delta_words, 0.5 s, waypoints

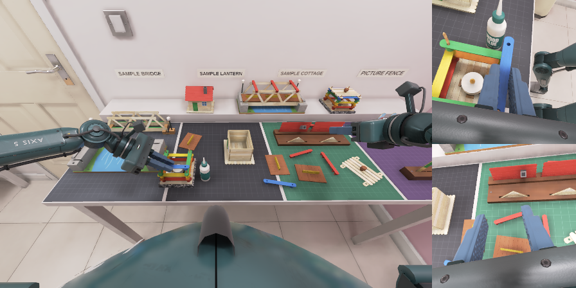R 373 304 354, -15 64 75, 98 0 20, 44. L -149 407 297, 77 64 0, -1 1 -100, 13. Base. Head 0 46. Camera 513, 0 72 69, 100 0 0

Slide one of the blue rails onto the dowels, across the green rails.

L down 19 close 5
